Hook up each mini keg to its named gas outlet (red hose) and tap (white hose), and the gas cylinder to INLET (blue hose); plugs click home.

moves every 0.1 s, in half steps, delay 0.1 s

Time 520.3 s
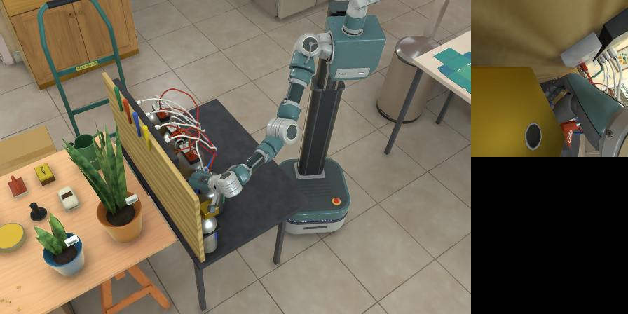C550 R467867505485594532410474535022t515528624i524565625m506566626r490540566l479539560e551825547

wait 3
R503500504t500505500i500495500m501494499
R503502504
Ri500495500m500495500
Rt500499500i500495500m499500500
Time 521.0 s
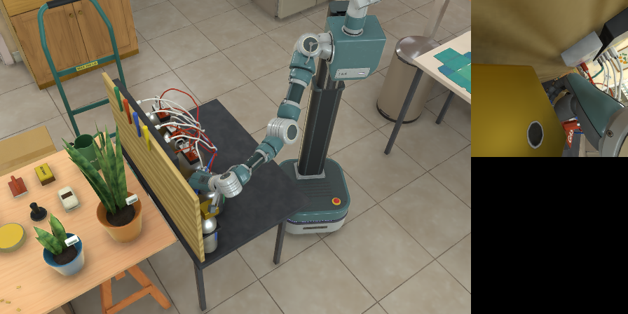C550 R467867505485594531410474535015t515531625i524561625m507562625r490540566l479539560e551825547

Ri500495500m500501500
Rt501508498i499497499m500496498
Rt503523493i498493497m500490496r500500497l500500498
Rt504533486i497488494m499485493
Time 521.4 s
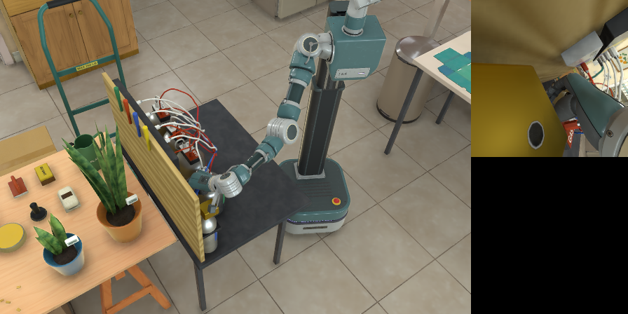C550 R467867505485594531410474535012t515532624i524559626m506560625r490540565l479539559e551825547

Rt504533485i497485493m499484493r500500497l501500497
Ri497483493r500500497
Rl501501497
Rm498484492r500500497
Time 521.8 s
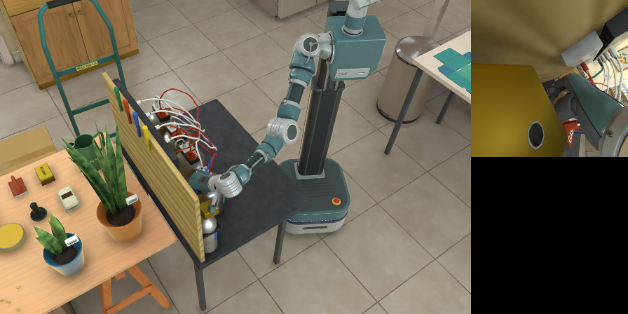C550 R467867505485594531410474535010t515534624i522559625m507560625r490540562l479539556e551825547

Rt504529487l500500498
R505496503t503527489i499485494m499486493r500501497l500500498
R505490503t503525490m501487494l500500498
R503474504t502524491i499486495m501488495r500501498l500501498
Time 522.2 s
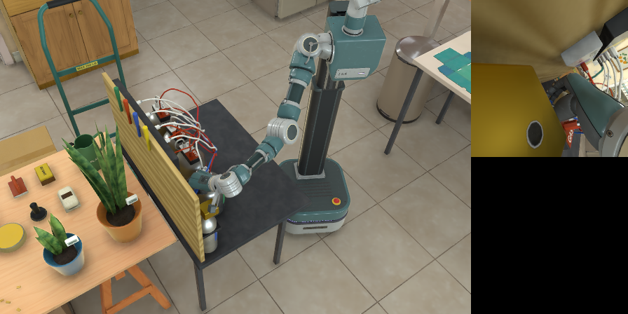C550 R468867505485594532410474535011t515534624i524559625m506560625r490541558l479540553e551825547

R499460506t502523491i498488496m499489495r500501498e502486490
R499456506t502523491i498489496l500501499
R501462506t502522491m499489495r500501499l500501499
R501476506t502522492r500501499l500501499
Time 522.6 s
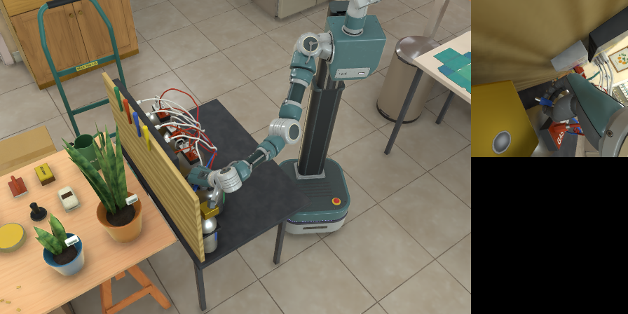C550 R467859506485594531410474535011t515533624i524559625m506560625r490542557l478541551e553824545

hold
hold
Rt502521492i498490496r499501500
Rm499490495
hold
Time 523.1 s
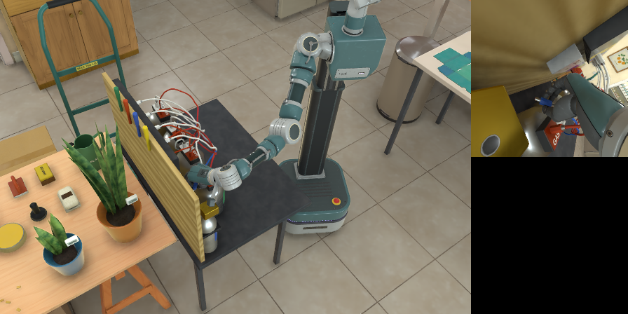C550 R467858506485594531410474535011t515533624i524559625m507560625r490543556l478542551e553824545

hold
hold
R501484508490510502500
R500472514478520501500
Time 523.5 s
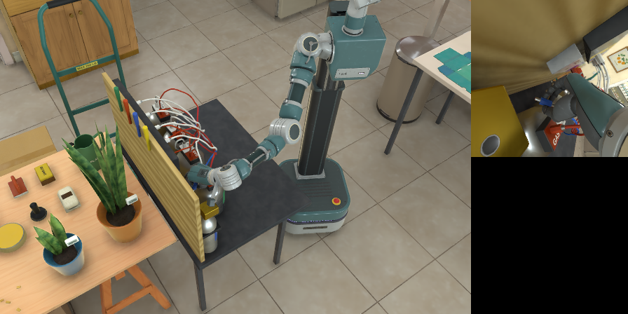C550 R467858506485594531410474535011t515533624i524559625m507560625r490543556l478542551e553824545

R499466518470524503500
R501468518470526503500
R501468518472526502500
R499468518472524500500
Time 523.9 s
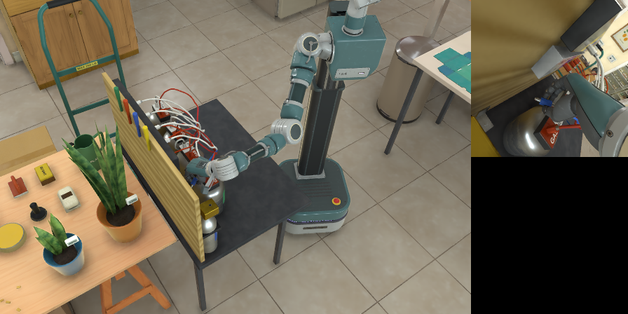C550 R467852508487598514419482556011t515533624i524559625m507560625r490543556l478542551e555823544

R499470520470524501500
R500472524470526503500
R502474526472526502500
R500474528472524502500
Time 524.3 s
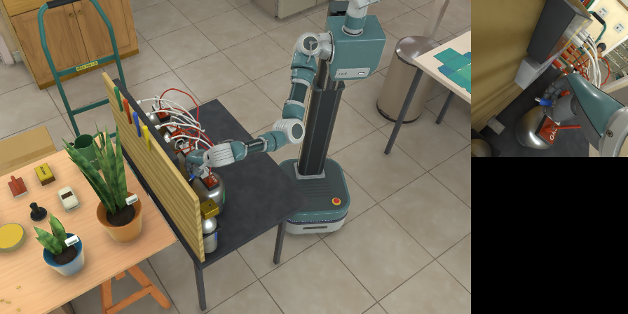C550 R466846512487599495431495572011t515533624i524559625m507560625r490543556l478542551e557822543

R500476528472524502500
R500476528472524502500
R500476528472524502500
R500478526474522502500
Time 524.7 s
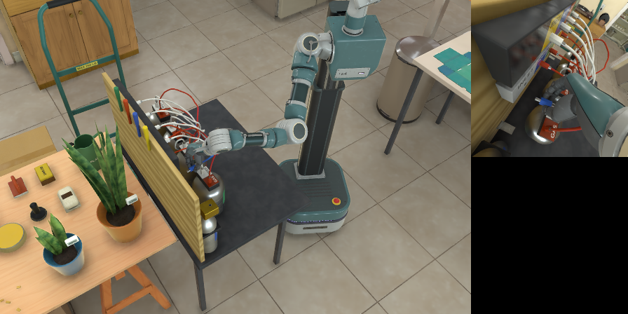C550 R465841516483596477445510583011t515533624i524558625m507560625r490543556l478542551e559821542

R501486518484516500500
hold
hold
R503498504500500500500
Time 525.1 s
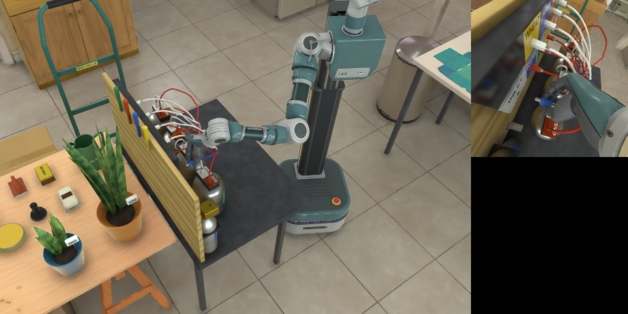C550 R465839519481593470452518586011t515533624i524558625m507560625r490543556l478542551e559821542

R503498504
R491502495501498496500
R469506484508498487500
R459506480509500482500
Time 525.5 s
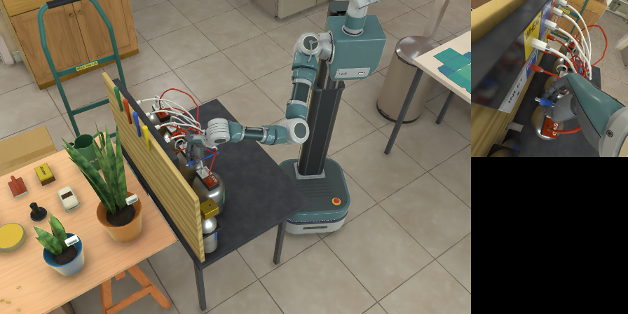C550 R465840518482594470452518586011t515533624i524558625m507560625r490543556l478542551e558820541

R461504482508500487500
R478500487
R493496495500500498500
hold
